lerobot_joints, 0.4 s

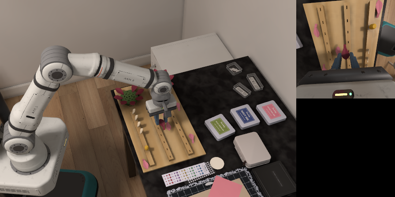R joints -15 27 94 -1 59 -99, 595 143 74, 2 -1 -100, -91 -42 -1, 26. Torso joints 290. Base. Camera 642 -741 1258, -7 64 -76, 100 9 -2
{"j1.pos": -15.4, "j2.pos": 26.6, "j3.pos": 93.7, "j4.pos": -1.2, "j5.pos": 59.1, "j6.pos": -98.9, "grip.pos": 23, "t1.pos": 289.9, "forward.pos": 0.0, "left.pos": 0.0, "turn_left.pos": 0.0}

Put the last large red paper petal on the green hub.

{"j1.pos": -20.8, "j2.pos": 21.7, "j3.pos": 99.9, "j4.pos": 13.1, "j5.pos": 59.7, "j6.pos": -100.5, "grip.pos": 21, "t1.pos": 289.9, "forward.pos": -0.2, "left.pos": 0.0, "turn_left.pos": 0.0}
